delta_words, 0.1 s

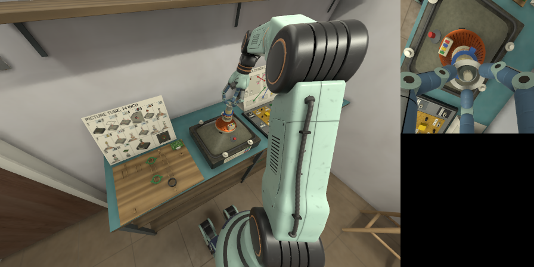R 156 419 550, -17 98 -9, -48 0 88, 33, tips 0 -23 146, 23 12 147, -22 12 147. Base. Camera 739, 0 77 63, 100 0 0

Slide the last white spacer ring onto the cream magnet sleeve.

R right 1 down 13 cw 1 tipleft 1 close 15t500510496i485492494m515492494
